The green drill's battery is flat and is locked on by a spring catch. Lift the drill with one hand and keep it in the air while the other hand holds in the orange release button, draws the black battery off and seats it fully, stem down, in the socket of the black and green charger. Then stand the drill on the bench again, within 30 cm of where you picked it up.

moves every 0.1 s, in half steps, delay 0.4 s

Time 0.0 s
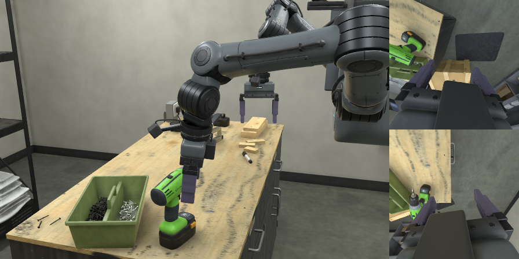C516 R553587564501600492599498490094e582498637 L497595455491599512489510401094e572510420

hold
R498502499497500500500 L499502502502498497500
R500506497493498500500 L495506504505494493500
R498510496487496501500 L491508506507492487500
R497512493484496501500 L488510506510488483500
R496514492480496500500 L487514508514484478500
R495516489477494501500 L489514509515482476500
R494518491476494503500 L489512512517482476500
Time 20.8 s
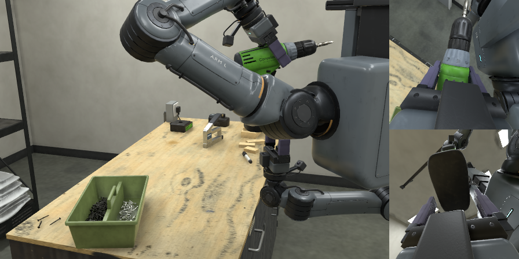C516 R559573519500400499515500401094e646635515 L559532519560580509515500401065e479506443

R499490502
hold
hold
R500500500502500501460
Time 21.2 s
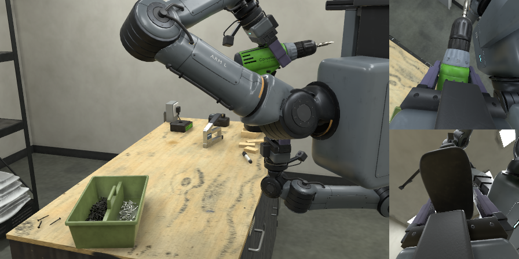C516 R559567519500400499515500401094e645634520 L560532519560580509515500401065e480506443

R500500500502500501460
R499500502500500500460
hold
R500500500500500500460
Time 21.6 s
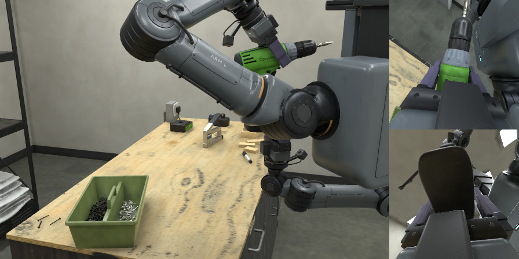C516 R559566519500400499515501401094e645634521 L559532519560580509515500401065e480506443

R500500500500500500490
R499496502499500502490
R499494502499500502490
hold
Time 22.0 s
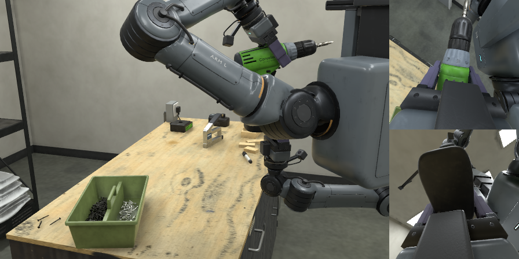C516 R559566519500400499515501401077e645634521 L559532519560580510515500401065e480506443

hold
hold
hold
hold
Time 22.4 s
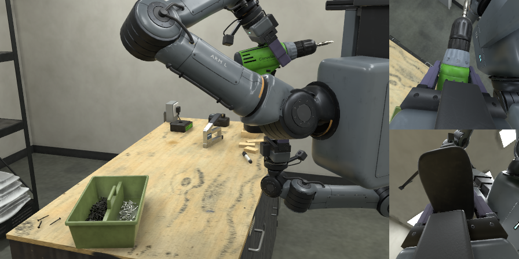C516 R559567519499400499515500401077e645634521 L559532519560580509515500401065e480506443

hold
hold
R499492502
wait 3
R500504500
R500514500
R500528500
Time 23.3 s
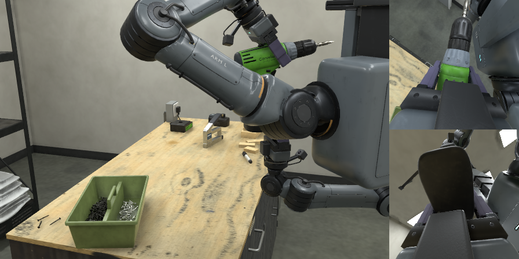C516 R559566519499400499515501401077e645634521 L559532519560580509515500401065e480506443

R500538503 L496494499
R505540513497500500500 L489500502500498500500
R516536529493502500500 L478506504500496500500
R532524558484506498500 L459516505502492501500
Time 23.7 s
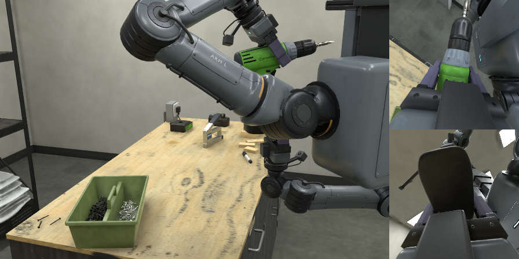C516 R559568519499400499515501401077e645634520 L559532519560580509515500401065e480506443

R547512583477508498500 L444522506502486501500
R552506592474508496500 L437526509499484502500
R553506594471508496500e541502453 L436528511499484502500e486532485
R553504597468510497500e532500452 L439528510499482502500e484536488
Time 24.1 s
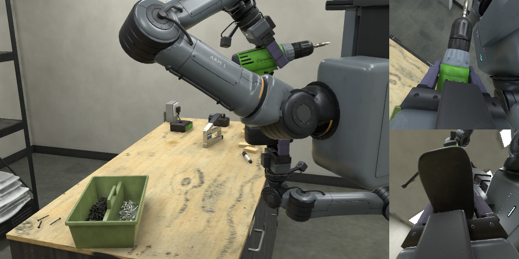C516 R561577523499400502515498401077e648636514 L557533520560579510517500401065e479507442

R552506599466510496500e528498461 L439528510499482502500e489530485
R551506598466508496500e523496467 L440528511499482502500e492528484
R549504597466508496500 L442528512499480502500e489528485
R547504595464508496500 L443528511499480502500e492526484
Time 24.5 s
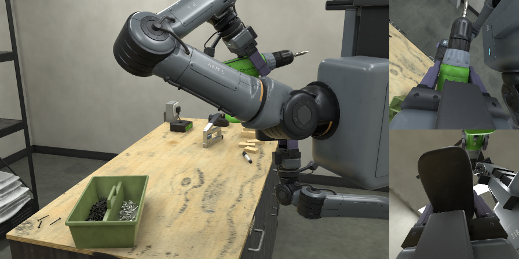C516 R572580542496402521508478403077e657637505 L544540521559579517528501404065e476514437

R546504594462506498500 L445526512499482502500e492526484
R544504590465506497500 L447526512499480502500e491528491
R541504586465506497500 L452526512499480502500e491528489
R541504584464504499500 L455524512499480502500e493526490
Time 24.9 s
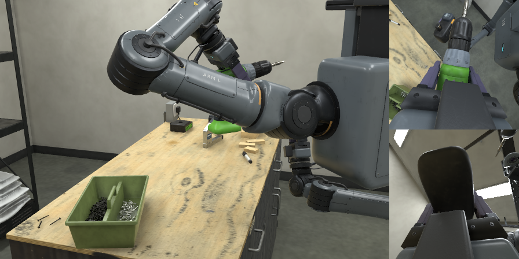C516 R583582563494411546499454411077e663637498 L531548524556579525541500409065e474521434

R538506581464504499500 L455522512499480502500e494524491
R536506580464504499500 L457522511499480502500e494524491
R535504579464504499500 L459522512499482502500e494524491
R534504576463502500500 L462522512499482502500e496522492
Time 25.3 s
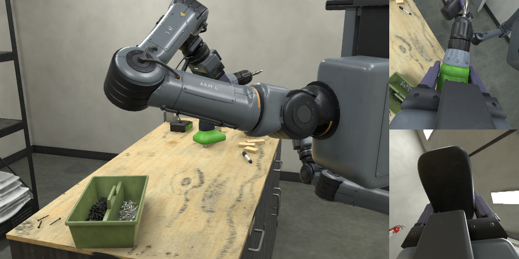C516 R593584583494427568493432427077e665636495 L520555526551579533555500416065e472529432

R535504574463502500500 L462522512499480502500e496522492
R535504572464502502500 L463520510499480502500e496520492
R533506570464500502500 L463520510499480502500e496520492
R533506570464500502500 L465520512499480502500e496520492
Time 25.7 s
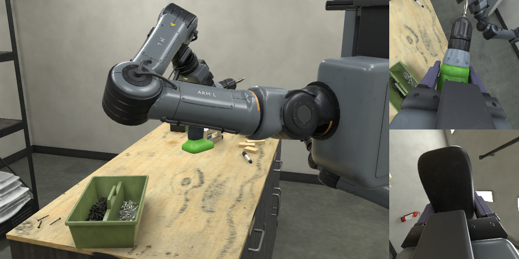C516 R602587601495450586489414449077e664637496 L511562529546579540566500425065e471535430

R534506569465500504500 L467520511500480500500e499518494
R533508568465500504500 L467520511500482500500e497518493
R534508566465500504500 L466520510499482502500e497514493
R535510567465498504500 L466522510499480502500e499514494
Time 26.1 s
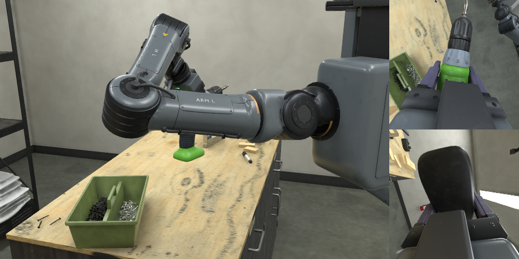C516 R610590617496476597488404476077e660637501 L503568531539579547577500436065e470541429

R535510567464498506500 L467520511499480502500
R538512567464498506500 L467522511499480502500
R539514565465498507500 L466520510500480500500
R543514563465500507500 L467520508498480499500
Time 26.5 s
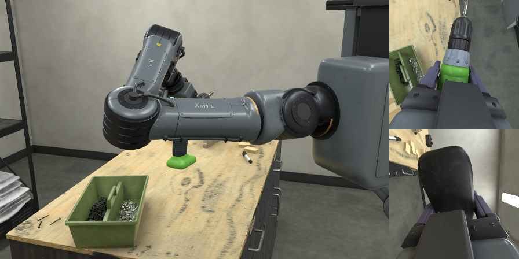C516 R619593632497504600490401504077e653636512 L496575533531579552586500449065e470546428

R545516564464500509500 L466522510497482500500
R545516567466498510500 L465522512499482502500
R550520568466498510500 L464522509500480500500
R554522566466498510500 L463524508500480500500
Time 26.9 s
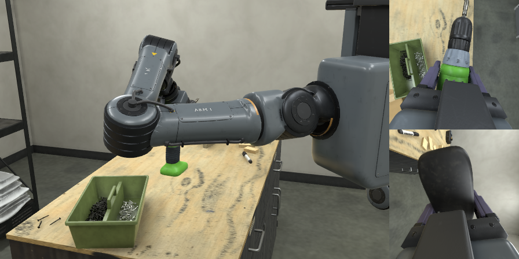C516 R627597647495532595493405531077e647632529 L488581536523579557593500463065e470550427

R557522568467496511500 L461524509499480502500
R559524569469496512500 L460522511497480500500
R559526569469498512500 L460520511500482500500
R556522562473500510500 L463520508500484500500
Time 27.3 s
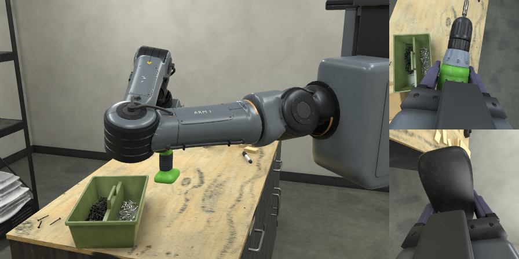C516 R638602661491556582498417556077e645624548 L481587538514579560597500477065e470552426

R552518552479500509500 L469516505498486499500
R538514540484498508500 L475510504497490500500
R526508529488498506500 L480504503499494502500
R514502515 L490498500
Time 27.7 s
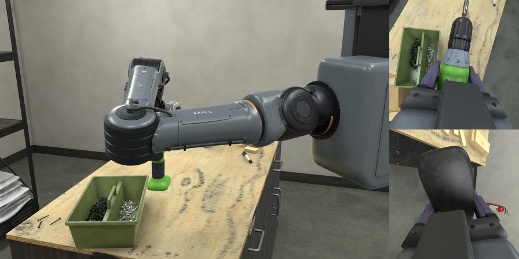C516 R649608675484572567502432574077e645610566 L473593540506579561600500490065e470553426

hold
L498494499
hold
hold
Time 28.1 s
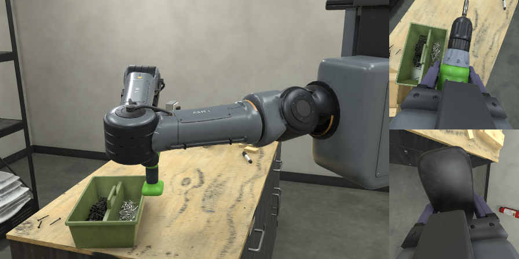C516 R660613686478582553505446584077e649598577 L467598542500579561600500500065e470553426

hold
B501499501
B502496503
B504492505
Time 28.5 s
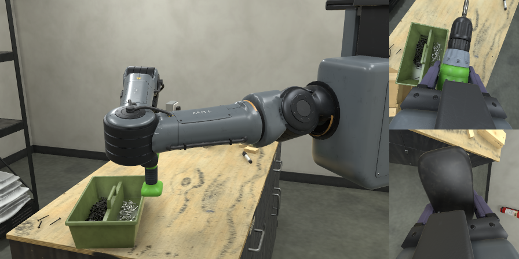C516 R660613686478582553505447584077e650598577 L466599542500579561600500500065e470553426

B506488508
B509485511
B511481514
B513477516
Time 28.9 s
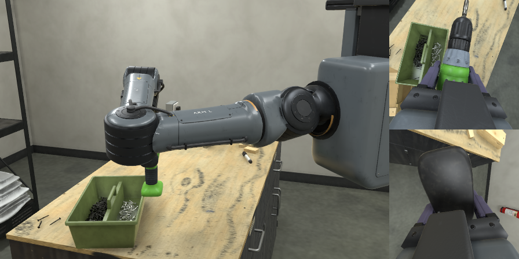C516 R660613687478582553505447584077e650598578 L466599542500579561600500500065e471553426

B516473518
B518469521
L498492503500498500500 B519466524
B521463526
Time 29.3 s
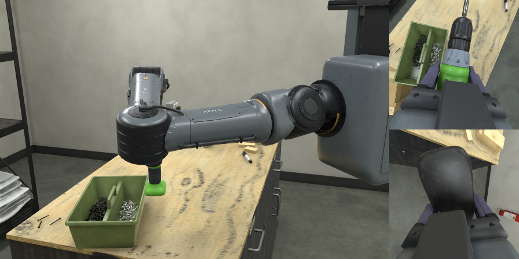C516 R658613693477582552502447585077e651598585 L468599543498579561600500503065e477553428

B524460528
B526457531
B527454533
B528452534
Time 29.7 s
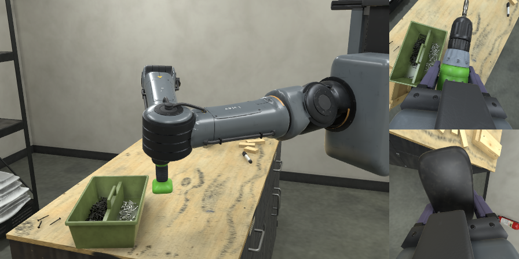C516 R652613710473582551496447584077e652598600 L473598547493579561599500511065e489553432

B530450536
B532447538
B533445539
B534443540
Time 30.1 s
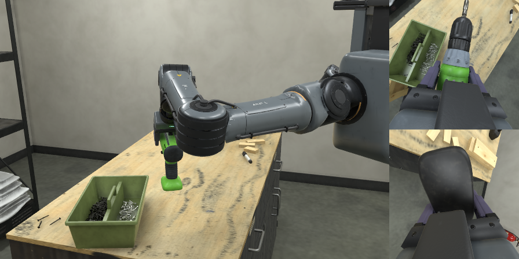C516 R642613731469582548488447584077e652598622 L479598552487579560598500520065e506553439

B535442541
B536441543
B536440543
B537438544
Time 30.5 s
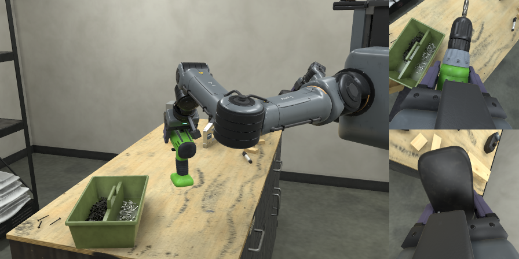C516 R626613756463582544479447582077e650598649 L486598559481579558595500532065e525553450

B538438544
B538437545
B538437545
R497496500499500502500 B538438545
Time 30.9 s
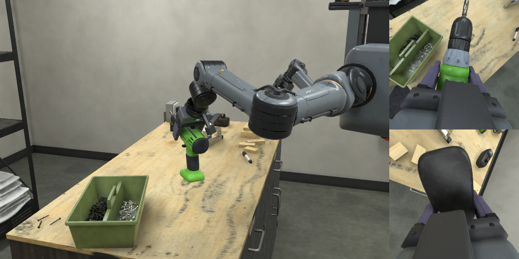C516 R606613781458582539468447578077e643598678 L492598567473579555590500544065e546553465

B538438544
B537438544
B536439543
B536441542
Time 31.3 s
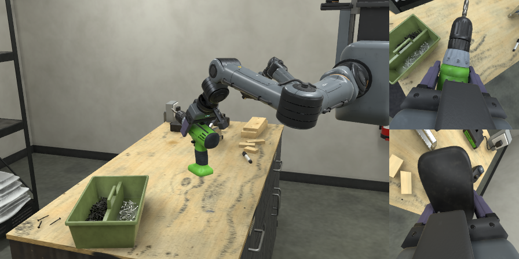C516 R584613803453582533459447574077e632598708 L497598576466579552584500555065e565553484

B535442542
B534443541
B533444539
B532446538
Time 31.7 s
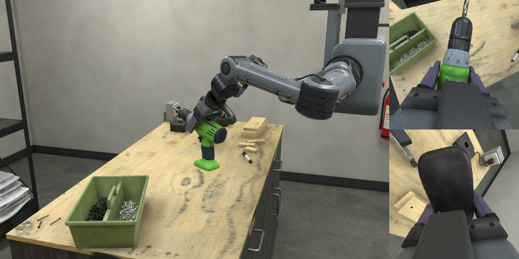C516 R552613826449582525448447567077e616598736 L502599589459579546574500567065e581553505

R498494499 B531449537
B529452535
B527454533
B526456531
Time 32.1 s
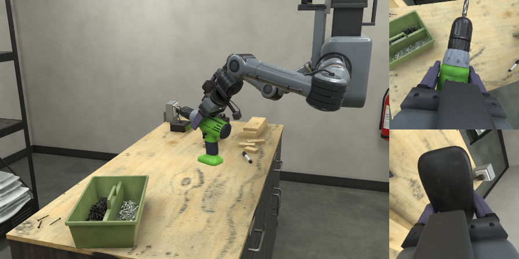C516 R528613839446582520441447561077e599598760 L504599598454579541566500575065e594553526

B524459528
B522463526
B520466524
B518469522
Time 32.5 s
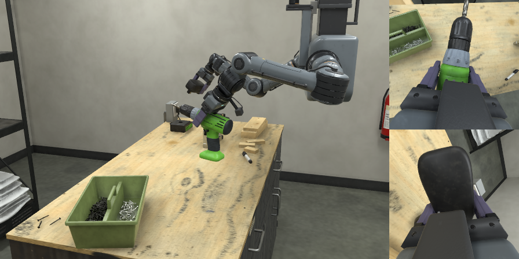C516 R498613850444582513434447553077e582598778 L505599608449579535557500582065e602553545

B516472520
B513476517
B511480514
B509483512
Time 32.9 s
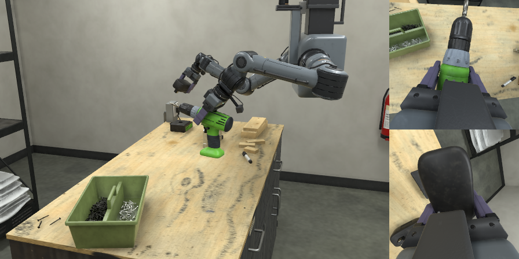C516 R480613855444582509430447548077e567598791 L505599614447579531550500586065e607553560

B507487509
B505491506
B503496503
hold
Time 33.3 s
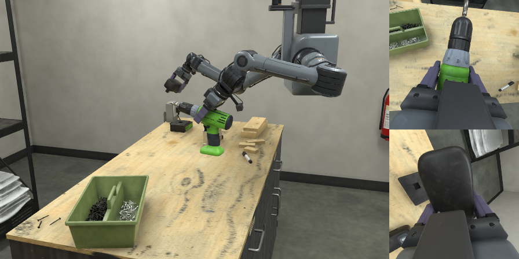C516 R465613858443582505427447543077e557598799 L505599620445579528545500589065e610553570

hold
hold
hold
hold
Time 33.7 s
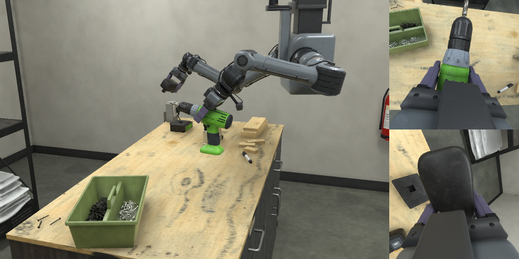C516 R460613859443582504426447542077e554598801 L505599621444579526543500590065e611553574

hold
R502504497499500494500 L501490498499500502500
R509508494500498490500
R521516495499498484500
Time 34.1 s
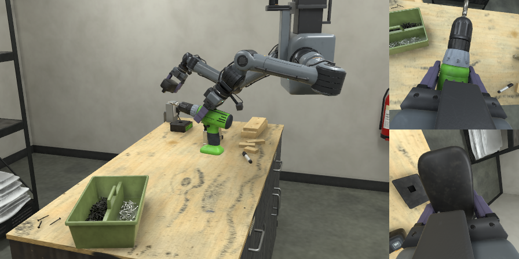C516 R460613859443582504426447542077e554598801 L505599621444579526543500590065e611553574

R529524494498496479500
R536538491497496473500
R540546492497496470500
R543556491498496469500
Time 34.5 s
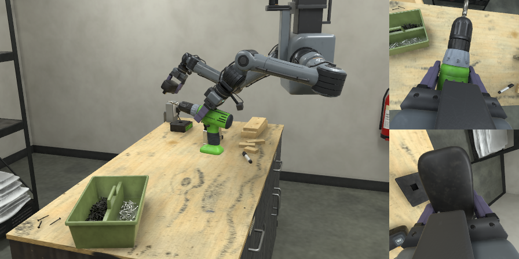C516 R462615858448585504423451541077e554598803 L505598621444578526543501590065e611554574

R541562490498496469500
R537568492497496470500
R533570494497498470500
R526564494497496473500
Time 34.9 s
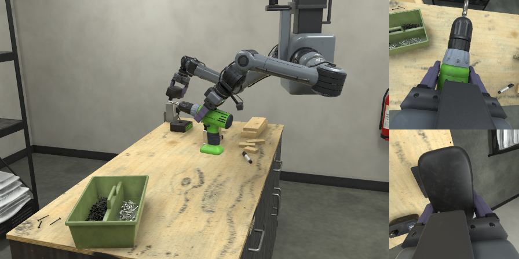C516 R471625857467595501413469539077e558600808 L505598621444578526543501590065e611554574

R518554496498496479500
R510544497499498487500
R503534500499500494500
R500524497
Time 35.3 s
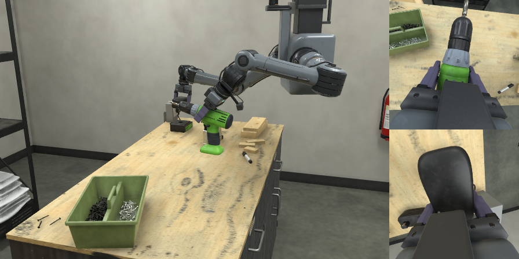C516 R479641855491600500407492537077e560602812 L505598621444578526543501590065e611554574

R497514498
R497506500
R497498500
hold
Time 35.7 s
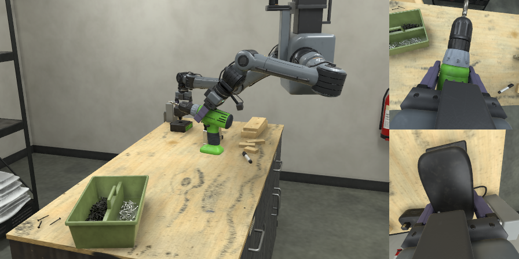C516 R482652855500600499407500536077e560601812 L505598621444578526543501590065e611554574

hold
hold
hold
hold
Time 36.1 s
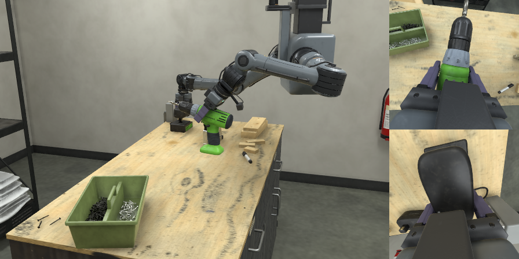C516 R482654855500600499407500536077e560601812 L505598621444578526543501590065e611554574

R496494499
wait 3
R498498499
R498500499
R497500498
R497500498497500500500
R498502499
